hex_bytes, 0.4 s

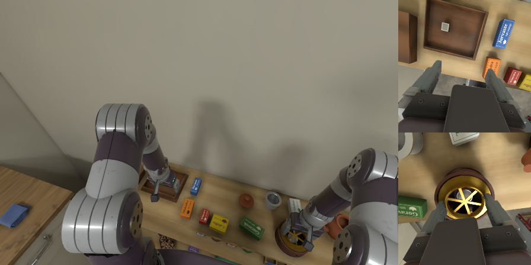R 382 799 253, 0 100 -1, 96 0 -29, 81. L -143 719 422, -1 97 22, 95 7 -29, 94. Base. Camera 868, 0 69 72, 100 0 0

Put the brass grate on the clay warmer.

8008008228108078003D8800800800800800800000800800800
